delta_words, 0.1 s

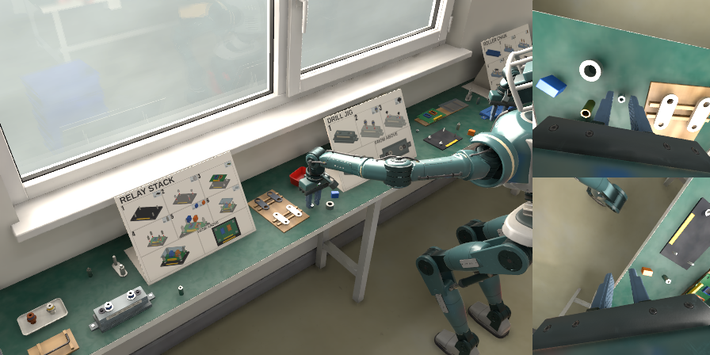R 994 1099 1837, 0 100 0, -99 -1 15, 28. L 173 1207 1402, -1 100 -1, -83 -1 -56, 28. Base. Camera 1229, 0 61 79, 100 0 0

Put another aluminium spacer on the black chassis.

R right 0 L right 1 down 7 B500500500
